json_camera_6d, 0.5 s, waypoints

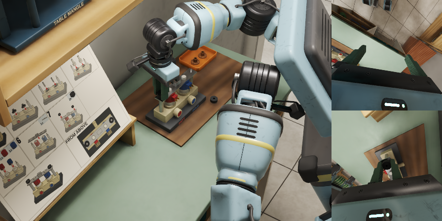R -14 -51 1418, 1 71 71, -64 -54 55, 23. L 174 92 1046, 1 70 71, -26 69 -68, 110. Base. Camera 1110, -1 -70 -71
{"right": {"position": [-0.014, -0.051, 1.418], "rotation": [-0.770, 0.457, -0.445, -0.638, -0.541, 0.548], "gripper": 0.023}, "left": {"position": [0.174, 0.092, 1.046], "rotation": [0.965, 0.181, -0.188, -0.261, 0.687, -0.678], "gripper": 0.110}, "base": [0.000, 0.000, 0.000]}

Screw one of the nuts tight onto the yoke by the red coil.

{"right": {"position": [-0.013, -0.051, 1.419], "rotation": [-0.996, 0.072, -0.048, -0.085, -0.703, 0.706], "gripper": 0.032}, "left": {"position": [0.175, 0.092, 1.045], "rotation": [0.965, 0.182, -0.188, -0.261, 0.686, -0.679], "gripper": 0.110}, "base": [0.000, 0.000, 0.000]}
